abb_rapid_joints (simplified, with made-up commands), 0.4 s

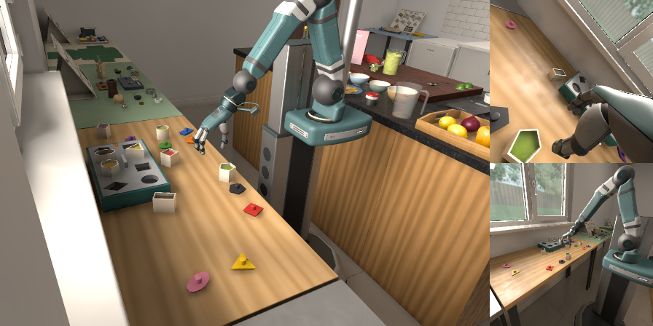R joints 91 12 132 -2 -6, 61 -460 118, -6 -1 -100, 6 -100 1, 63, tips 15 8 124, 24 86 126, 7 86 125. Torso joints 635. Base. Camera 1020 -888 643, -76 44 -48, 47 88 5
MoveAbsJ [91.4,12.4,132.1,-1.9,-5.8], v10, fine, tool0;
g_MoveTo 62.6;
Set_thumb [15.4,8.3,124.4];
Set_index [24.1,85.7,125.6];
Set_middle [6.8,86.0,125.4];
Set_torso [635.3];
Set_base [0.0,0.0,0.0];

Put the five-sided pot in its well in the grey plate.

MoveAbsJ [88.3,13.9,140.8,-12.0,-4.0], v200, fine, tool0;
g_MoveTo 62.5;
Set_thumb [15.5,8.1,124.3];
Set_index [24.1,85.9,125.6];
Set_middle [6.8,85.3,125.5];
Set_base [-0.1,0.0,0.0];
